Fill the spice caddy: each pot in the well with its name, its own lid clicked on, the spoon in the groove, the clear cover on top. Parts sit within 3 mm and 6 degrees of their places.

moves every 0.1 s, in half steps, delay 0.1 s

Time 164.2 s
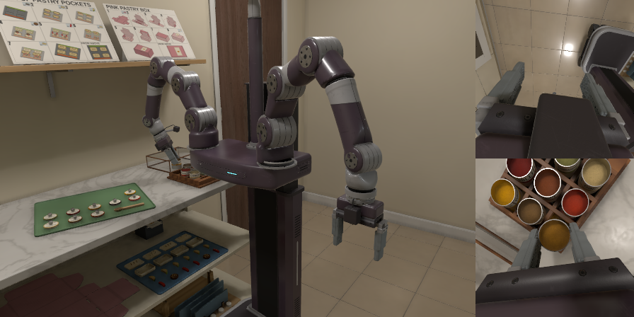C516 R423616643542591502506500400047e422504618 L570614430500600500429500570094e552499465

R500534500
R499532499
R499530499
R500526500
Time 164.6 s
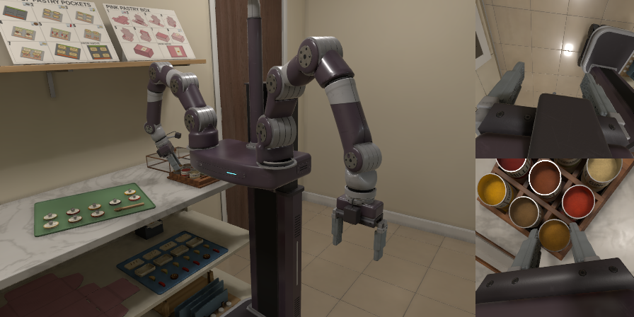C516 R423624643543590502506500400047e419510621 L570614431500600500429501570094e552499465

R500514500
R501508499
hold
hold
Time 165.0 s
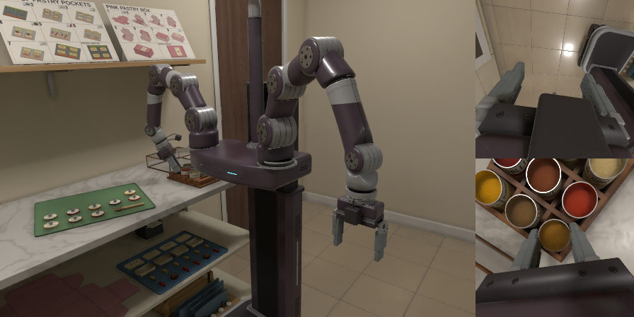C516 R423625643543590503506500400047e419511621 L570614430500600500429500570094e552499465

R500508500500500500510
R500508500499500501508
hold
hold
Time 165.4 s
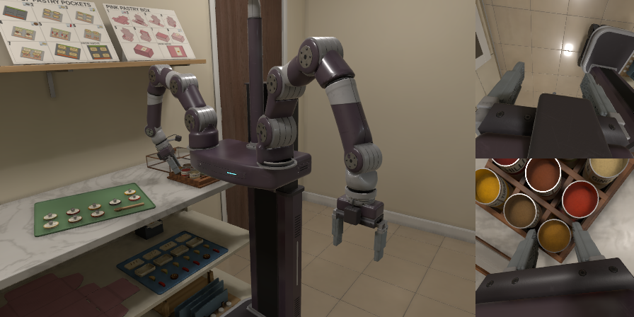C516 R423626643542591502506500400055e419511621 L570614430500600500429500570094e552499465

R500486500
R500460500
R490448484500492500500
R473456456500478500500
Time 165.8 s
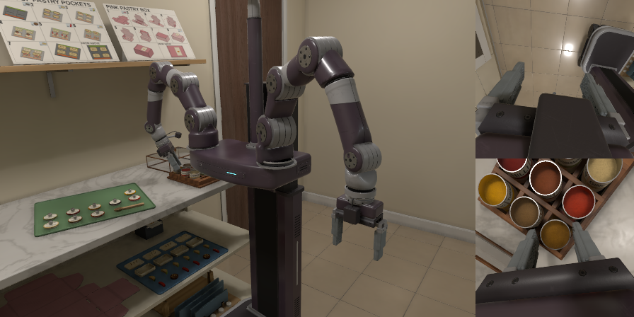C516 R422619642542591504509500400055e421506618 L570614431500600499429501570094e552499465

R457472435501468499500
R449488424500464500500
R444498420499462499500
R446500418499460499500
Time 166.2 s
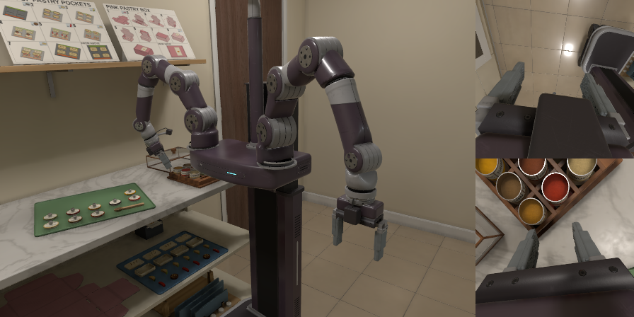C516 R411615626540590516535501406055e415502603 L570614430500600500429501570094e552499465

R446500418497460500500
R443500418497460500500
R442500417499460501500
R442502417499460501500
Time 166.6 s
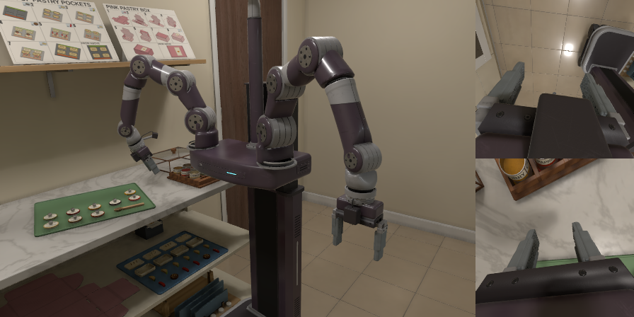C516 R399615608533590527562501422055e409502587 L570614430500600500429501570094e552499465

R442502417497460500500
R442500417497460500500
R442500417497458500500
R442500417499458501500
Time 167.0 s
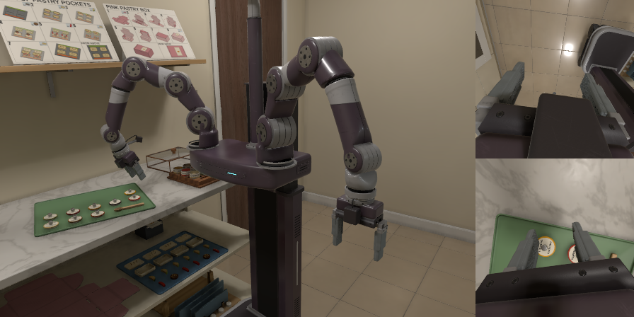C516 R386615589524590536583500445055e406504572 L570614430500600500429501570094e552499465

R442500417499460501500
R443500418497460500500
R450508428497466500500
R466518449499476501500
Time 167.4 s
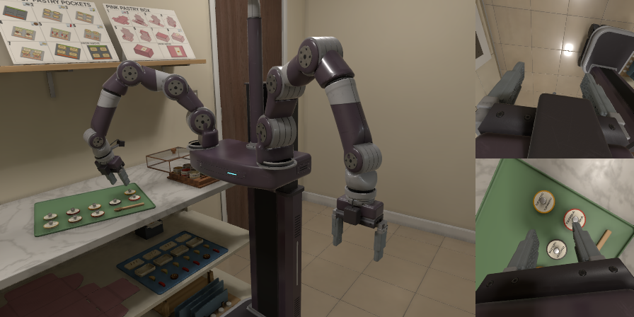C516 R373616572513590541596500471055e404508560 L570614430500600500429500570094e552499465

R481518473499486501500
R491508492
hold
hold
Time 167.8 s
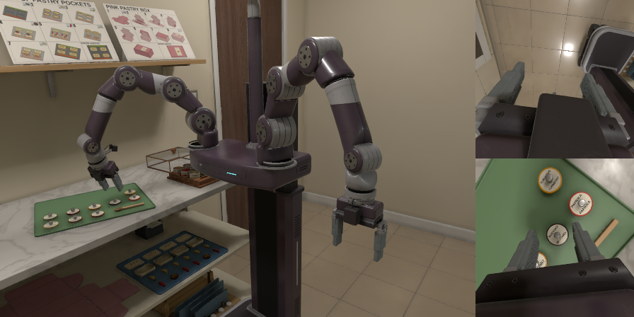C516 R371618568510590542597500477055e403510557 L570614430500600500429500570094e552499465

R501500501
R501508501499500501491
R501522501
R500532503500500500489
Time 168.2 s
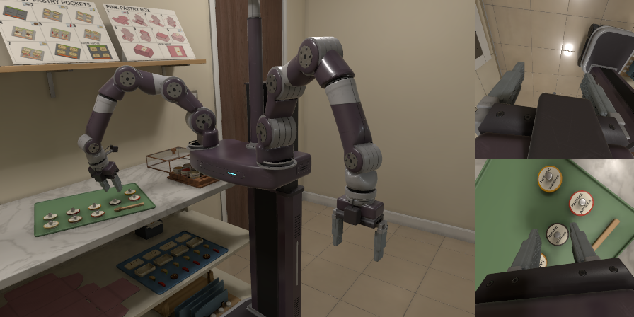C516 R371621568509591541597500477046e402512557 L570614430500600500429500570094e552499465

R499538501
R501536501499500501494
R501530501
R500522503
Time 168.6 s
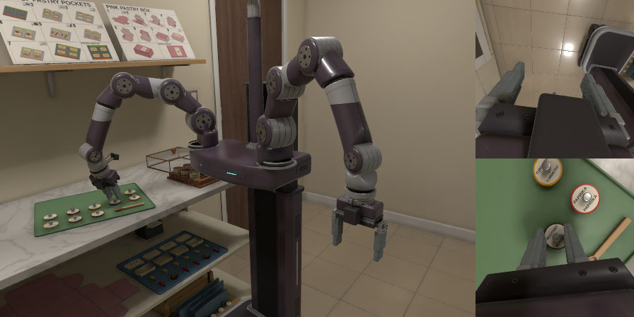C516 R371629568509591541597500477030e399518556 L570614430500600500429500570094e552499465

hold
R501500501
hold
hold
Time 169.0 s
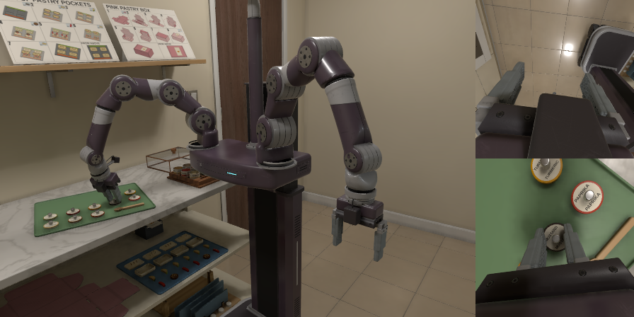C516 R371630568509591541597501477030e399519556 L570614430500600500429500570094e552499465

R501498501500500500470
hold
hold
hold
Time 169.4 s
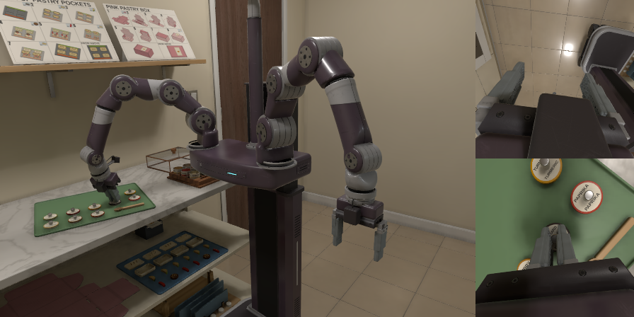C516 R371630568509591541597501477012e399519556 L570614430500600500429500570094e552499465

R501486504
R503460506500502497500
R514438514500506497500
R531430531500512500500
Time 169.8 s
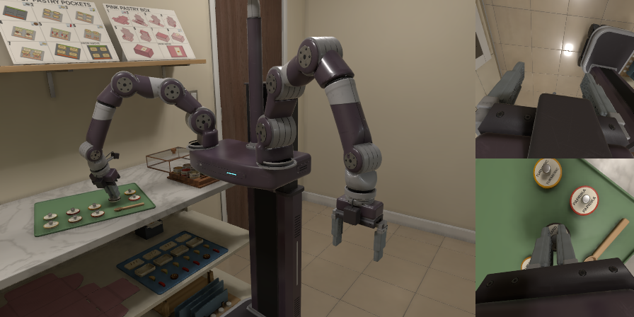C516 R372622569510591541597500475012e402512558 L570614430500600500429500570094e552499465

R550440546500520500500
R564462561501528499500
R570480569503532497500
R574492570501534499500
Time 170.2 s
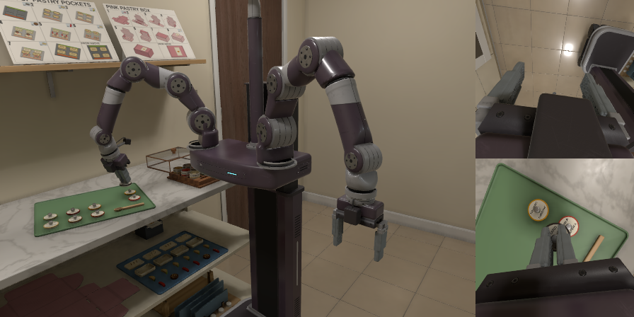C516 R385613581518591538590500457012e409502566 L570614430500600500429500570094e552499465

R575498572501534499500
R577498573500532497500
R575498572501532499500
R577498570501534499500
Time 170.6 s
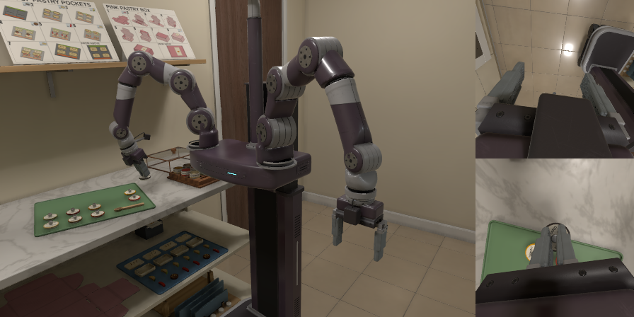C516 R401613597527591532577500436012e413498578 L570614430500600500429500570094e552499465

R577498570501534499500
R574500570501532499500
R574500570501532499500
R575498569503532500500
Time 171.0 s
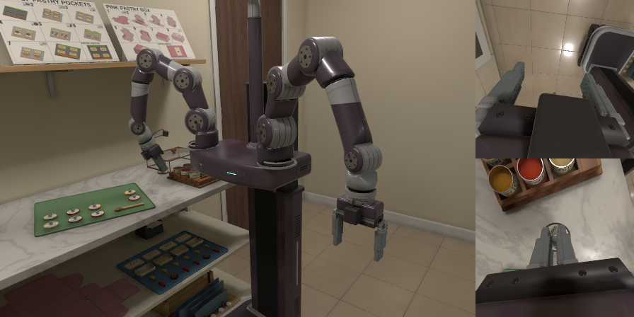C516 R418613612534591523558499419012e419496592 L570614430500600500429500570094e552499465

R575498569501532499500
R574498568501532499500
R572498569503534497500
R572498569503534497500
